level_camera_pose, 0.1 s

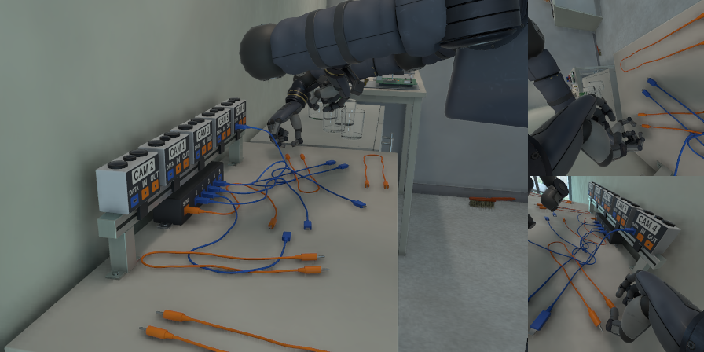R 71 370 1383, 14 94 -31, -83 -6 -55, 10, tips 17 29 107, 18 65 108, 6 43 74, -10 40 66, -21 39 60. L 138 245 1295, -58 71 40, -73 -24 -63, 12, tips 17 -28 106, 17 -66 108, 6 -43 74, -10 -40 66, -21 -39 59. Base. Camera 397, 0 31 95, 100 -1 0
R518592596514594469417494445010t500500500i500500500m500500500r500500500l500500500 L534561574442571540427476437012t500500500i500500500m500500500r500500500l500500500 B500500500

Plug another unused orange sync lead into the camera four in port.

R518593595514594469417495445010 Lr500499500
